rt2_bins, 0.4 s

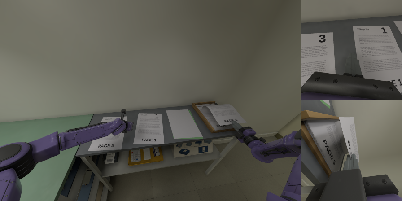R 518 -651 969, 100 -9 -5, 5 0 100, 2. L 643 60 931, 64 -27 -71, -39 -92 0, 0. Base. Camera 136 -13 1509, 80 -12 -59, -15 -99 0

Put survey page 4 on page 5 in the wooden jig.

0 119 128 103 128 129 128 255 128 128 128 128 128 128 255 128 128 128
